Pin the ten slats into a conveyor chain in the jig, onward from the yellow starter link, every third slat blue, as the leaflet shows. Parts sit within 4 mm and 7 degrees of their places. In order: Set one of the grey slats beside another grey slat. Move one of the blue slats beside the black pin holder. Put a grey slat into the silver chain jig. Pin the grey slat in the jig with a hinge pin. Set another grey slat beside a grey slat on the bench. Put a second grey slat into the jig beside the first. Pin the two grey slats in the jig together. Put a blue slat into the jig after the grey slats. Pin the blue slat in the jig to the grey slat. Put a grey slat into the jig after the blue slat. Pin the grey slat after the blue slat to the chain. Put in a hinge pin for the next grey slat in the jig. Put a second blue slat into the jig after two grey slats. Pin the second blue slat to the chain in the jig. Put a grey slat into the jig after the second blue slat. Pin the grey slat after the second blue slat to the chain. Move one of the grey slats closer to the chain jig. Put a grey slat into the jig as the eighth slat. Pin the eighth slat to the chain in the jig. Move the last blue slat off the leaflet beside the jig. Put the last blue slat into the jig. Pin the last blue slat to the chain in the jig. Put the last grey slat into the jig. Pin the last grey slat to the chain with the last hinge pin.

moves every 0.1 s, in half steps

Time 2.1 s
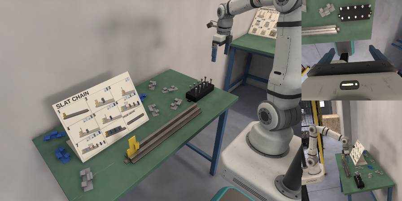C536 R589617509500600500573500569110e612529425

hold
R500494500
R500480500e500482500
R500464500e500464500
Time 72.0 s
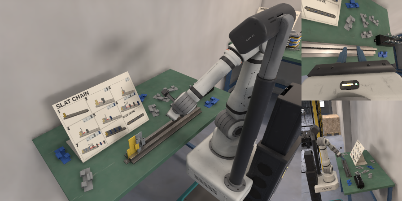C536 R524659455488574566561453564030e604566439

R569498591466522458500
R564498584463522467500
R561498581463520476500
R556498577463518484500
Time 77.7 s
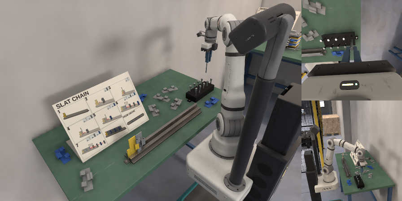C536 R586640554500600500573501568011e588569463

R488382482
R464414451
R438450417
R422476398
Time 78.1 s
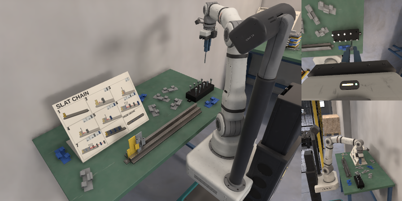C536 R578621544500600500573500568011e587566452

R421484396
R422490396
R421494394
R421496394
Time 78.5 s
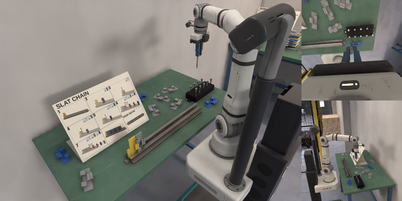C536 R564619525500600500573500568011e588564433

R421496396
R421496396
R421498396
R421500394
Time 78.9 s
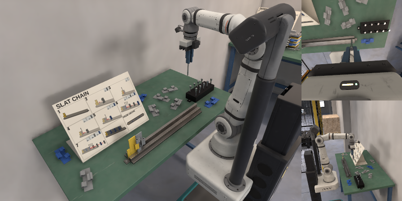C536 R546618500500600500573500568011e595565422

R419500393
R419500393
R419502395
R419502395
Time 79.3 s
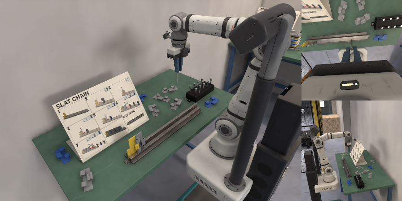C536 R530618477501600500573499568011e603566422

R419504395
R419504393498502501500
R419506393
R419508393
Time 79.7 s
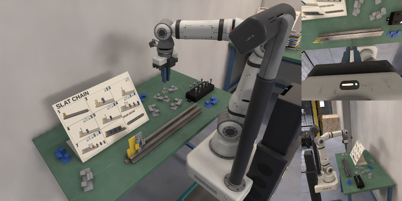C536 R513618455501600500573499568011e602565429

R419510393
R419514393
R419518395
R421528396
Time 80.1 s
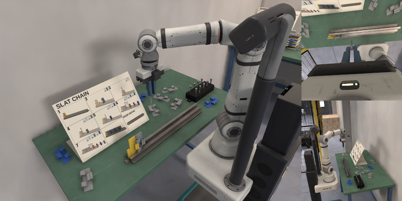C536 R497621433501600500573499568011e589564433

R423540401
R434552416
R445558435
R463554461
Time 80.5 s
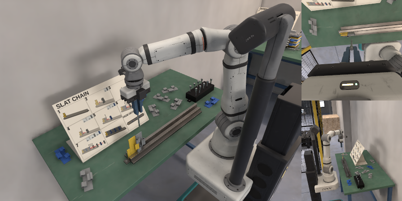C536 R484631415501600500573500568011e574565431

R476542483
R485530496
R489522501
R495512503
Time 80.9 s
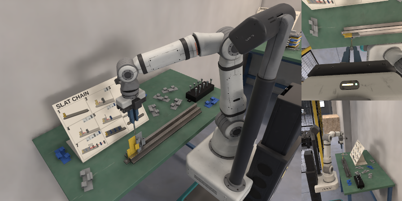C536 R480638413500600499574500568011e570566430

hold
hold
R500500500
hold
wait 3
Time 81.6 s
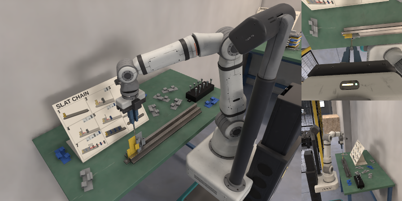C536 R480638413500600499574500568011e570566430

R502518501501498498500
R504536501499498498500
R504538501
R502528501
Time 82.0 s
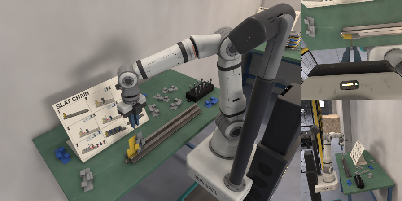C536 R480645413501600499573500568011e569566430

R502524501
R500524500
R500528500
R500534500
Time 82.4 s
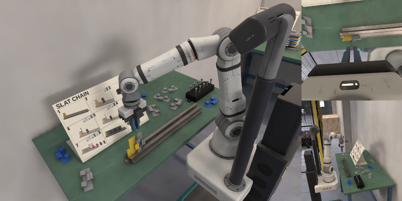C536 R480649413501600499573500568011e568566430

R500542500
R500546500
R500546500
R502542501
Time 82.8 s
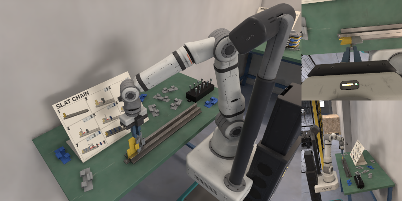C536 R480660413501600499573500568011e565567429

R502534501
R500524500
R500516500
R500508500
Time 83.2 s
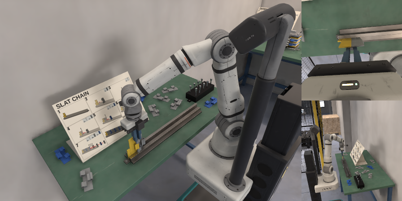C536 R480665413501600499573500568011e563568429

R500502500
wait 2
R500502500500500500512
R500500500
hold
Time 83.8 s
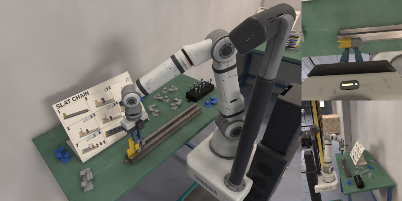C536 R481665413501600499573500568022e563568429

hold
hold
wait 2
R500480500
R499456502500500500513
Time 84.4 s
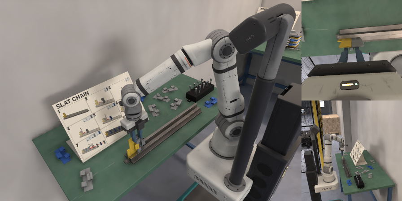C536 R480664413501600499573500568023e563567429

R495432509500494500500
R486418521499488502500
R471408544500480506500
R459402568500474508500
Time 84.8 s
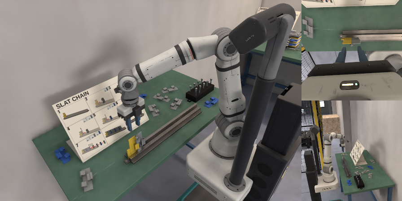C536 R477647418499600499567502574036e567566431

R451404580499470510500
R447412587499466510500
R449424598501464511500
R450438607501462513500
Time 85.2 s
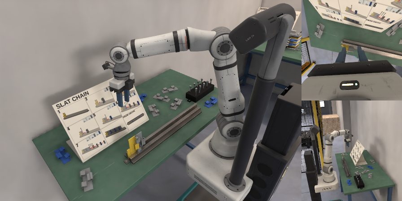C536 R467628436492600497547507588036e564567434

R452454616501462513500
R454464622501460513500
R456476625501458513500
R457484627501458513500
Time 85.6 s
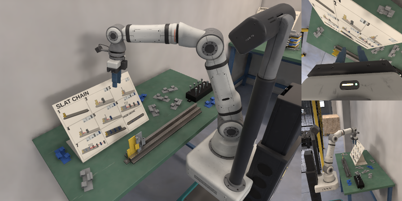C536 R458620458485599493522510597036e555570442

R459490628500458515500
R461496628500458515500
R464504627500458515500
R466512627501458513500
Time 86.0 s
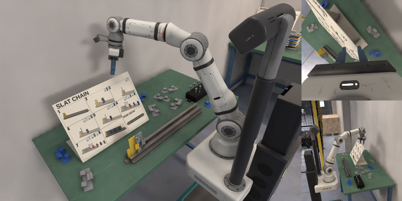C536 R449618485479597486490512599036e543578456

R468522626501458513500
R471536621500460515500
R479562608500460515500
R488584592501460513500
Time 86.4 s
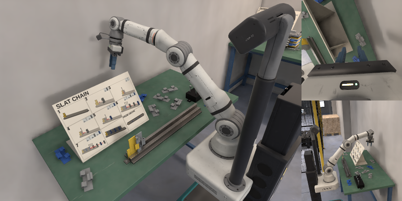C536 R442624511474594479460509591036e531594475

R500606560501462513500
R513622528501464513500
R523628506501466511500
R520628503499466510500
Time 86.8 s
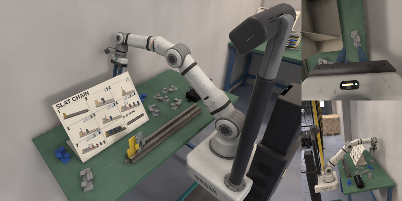C536 R444651522473592470433504574036e531597481

R510622509500470508500
R500606515500476508500
R490576516500484506500
R484550521501490502500
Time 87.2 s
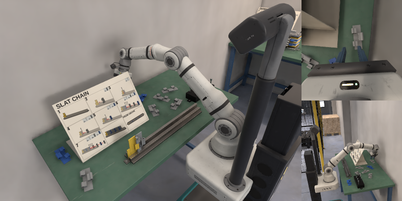C536 R444673525474590465420501561036e528603486

R485526517
R491516510
R497506505
R497502503
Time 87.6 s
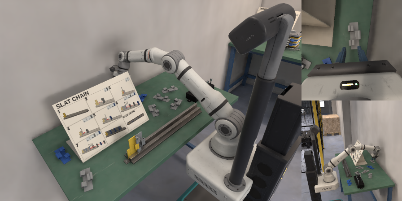C536 R442677527474590465419500559036e526608488

hold
hold
hold
R498514493
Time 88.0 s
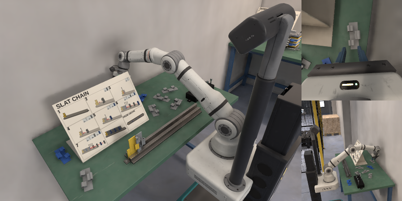C536 R441678527474590465419500559036e526609488

R493528488
R492536483
R490538483498502499500
R492534485
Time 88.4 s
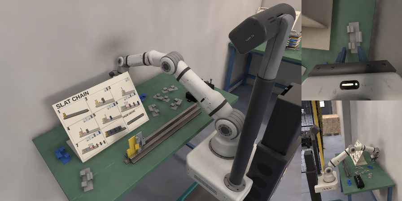C536 R440684525474590465420500559036e524610488

R491530489500500500500
R494520492
R496512493
R499506496
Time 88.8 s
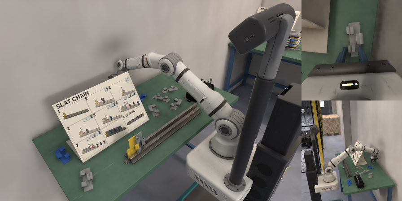C536 R438690522474590464420500559036e523611487

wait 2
R500498500500500500464
hold
R500500500
hold
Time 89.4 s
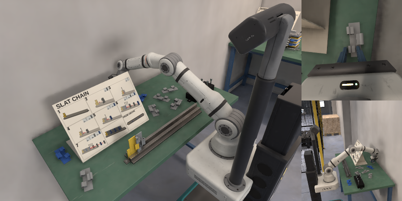C536 R438690522474590464420500559024e523611487

hold
hold
hold
hold
R502482501
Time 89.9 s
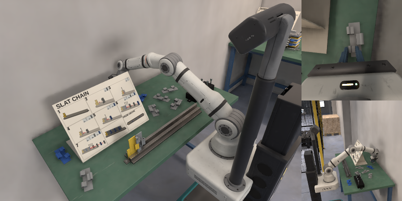C536 R438690522474590465420500559022e523611487

R502462501
R509442506
R521440516
R552456539500496500500
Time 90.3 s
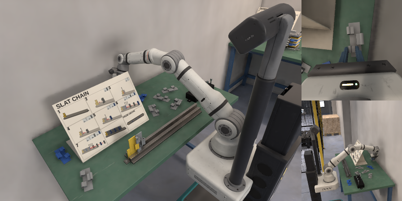C536 R441678525474590465419500559022e525608487

R581476559500492500500
R599490572500486500500
R602496573500482500500
R602500573500480500500
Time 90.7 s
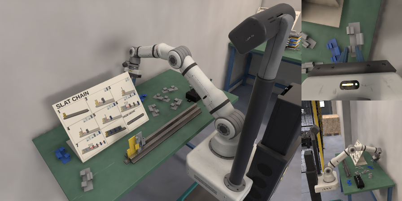C536 R462676540478590462414500550022e534605493

R602502573500480500500
R602502573500480500500
R601502571501480498500
R601506571501480498500
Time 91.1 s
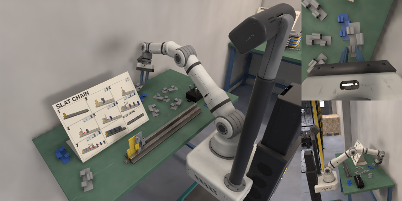C536 R483677556484590459407500537022e542608502

R599510570500482500500
R589512563500486500500
R571516552500492500500
R545524533501496498500
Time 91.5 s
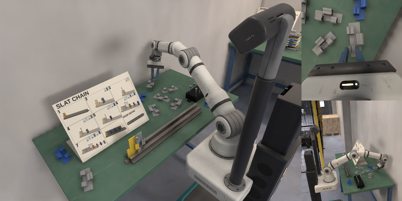C536 R500680569487590458404500529022e549614511

R522528516
R507526504
R502522501500500500500
R502520501
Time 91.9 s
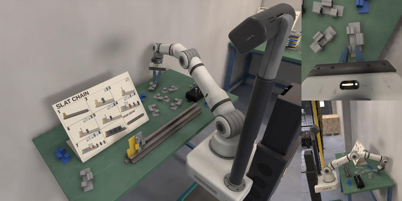C536 R502686570488590458404500528022e550617513

R500520500
R500518500
R500514500
R500512500
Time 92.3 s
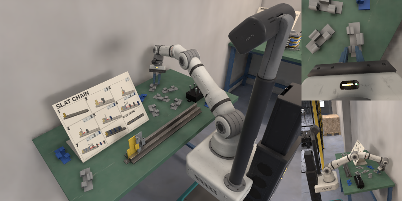C536 R502689570488590458404500528022e550618513

R501508498
R501504498
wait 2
R500502500500500500514
hold
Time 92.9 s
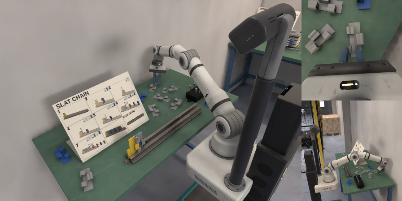C536 R502690570487590458404500528022e550618513

hold
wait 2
R500498500
hold
hold
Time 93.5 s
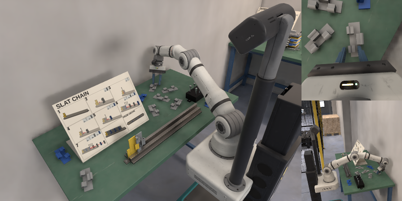C536 R502690570487590458404500528036e550618513

hold
R501482502
R502464507
R505448512505500497500
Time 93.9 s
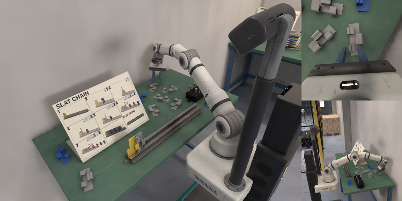C536 R502686571487590458404500528036e550618513

R503446511514500495500
R491452495529500491500
R481464478543500487500
R474476466554500484500
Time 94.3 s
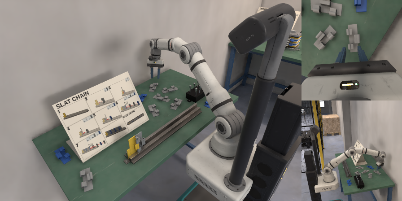C536 R501677570493597476404500529036e549605504

R474484464559500483500
R474486464559498483500
R473486464559500481500
R473490462559500481500
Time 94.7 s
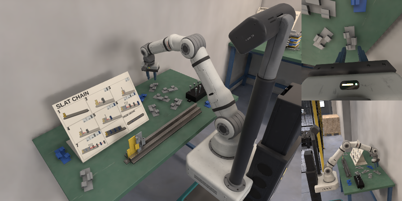C536 R495674561508597524404500529036e548588483

R473494462559500483500
R477504471550500484500
R481516485540500488500
R492522500529500491500
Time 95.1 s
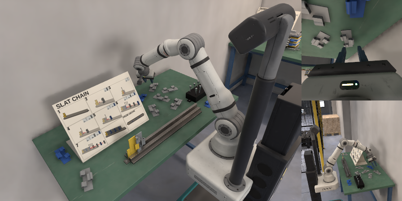C536 R490676556516582555404500528036e544583472

R500520506521500493500
R502514507511500497500
R503510505506500500500
R503504503502500499500
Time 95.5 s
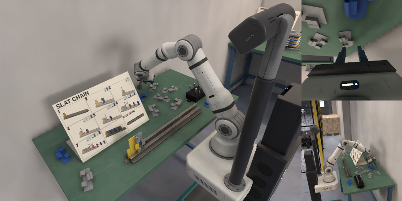C536 R491679557518577562404500528036e541584472

R502502501
hold
hold
hold
R505514512
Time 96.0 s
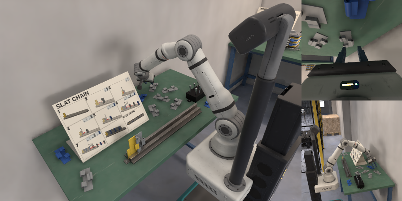C536 R491679557518577561404500528036e541585472

R510526523
R511534528
R510532525
R508530523
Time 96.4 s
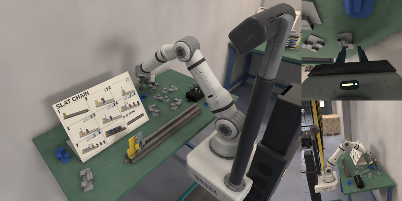C536 R493685563518577561404500528036e540588476

R507524521
R504518516
R504510509
R503506505
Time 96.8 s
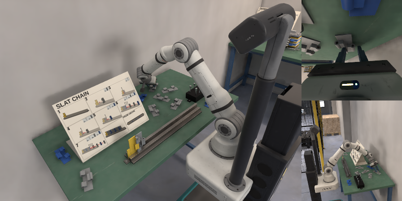C536 R494689566518577561404500528036e539590479

hold
hold
R500500500500500500464
hold
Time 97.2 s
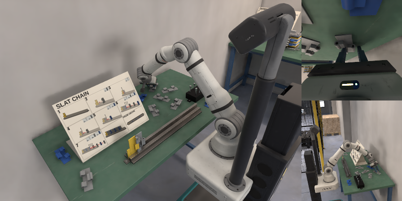C536 R494690566518577561404500528035e539590479

hold
hold
hold
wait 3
R500480500
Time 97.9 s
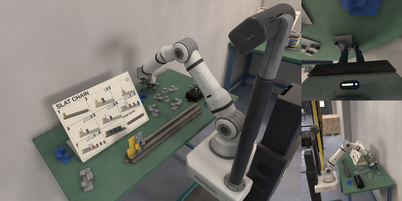C536 R494690566518577561404500528022e539591479

R501458498499502502500
R500434492500506506500
R501420482499510512500
R503412451494518521500
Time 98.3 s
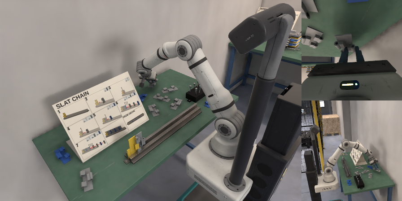C536 R494680565518577561405497531022e543585475

R507414421492528531500
R508432394492534537500
R510456380490536539500
R510474372489538541500
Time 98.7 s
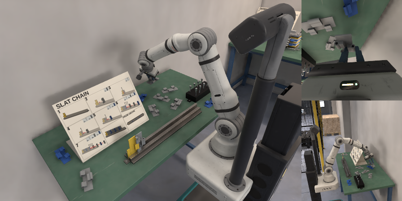C536 R495664548510584554416478550022e555574460

R509482368489538542500
R507490367488540544500
R509494368487542546500
R507496367487542548500
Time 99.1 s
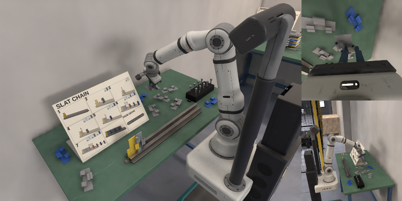C536 R498660517495589545448459575022e570566445

R507496367487542548500
R506498369487542548500
R508500372487542548500
R508500378487540546500
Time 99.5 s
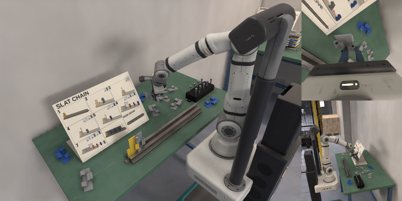C536 R499660489477587543490454588022e588564433

R507500384488538544500
R505500391489536541500
R505500398490532537500
R506502402491530535500
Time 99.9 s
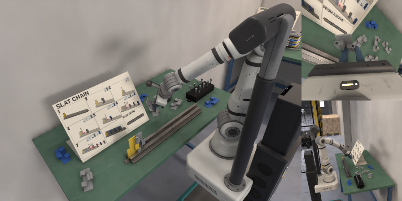C536 R501659469464582545523461589022e603565432

R507502405491528533500
R506502402491528533500
R507502398491528535500
R507506390491530535500
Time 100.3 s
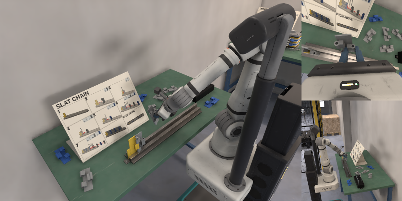C536 R503659449455575549549475583022e605566438

R507512388491530535500
R496528406492526529500
R487540434494520523500
R481540472495514517500
